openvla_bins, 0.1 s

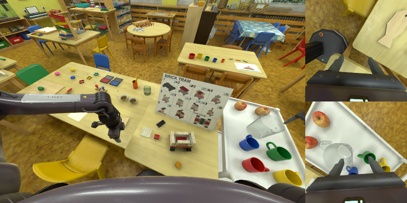R 747 143 530, 11 61 78, 37 71 -60, 76. L -198 196 618, 0 65 76, -8 -76 64, 76. Base. Head -1 50. Camera 669, 0 -64 -77

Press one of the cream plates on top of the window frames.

128 128 128 128 128 128 176 128 128 128 128 128 128 176 129 128 141 128 128
